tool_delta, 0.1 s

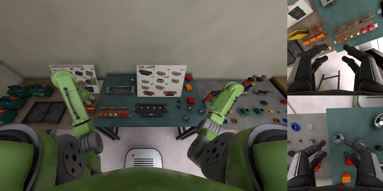R 524 720 348, 0 100 0, -100 0 -1, 48, tips 18 -32 147, 18 32 146, -18 32 146, -18 -32 146. L -366 572 330, -7 99 14, 90 12 -42, 40, tips 18 28 146, 18 -28 146, -18 -28 146, -18 28 146. Base. Head 0 57. Camera 821, 0 84 54, 100 0 0

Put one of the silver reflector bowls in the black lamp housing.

R501502510500500500501t500500500i500500500m500500500r500500500 L500500500500500500501t500500500i500500500m500500500r500500500 B500500500 E500499
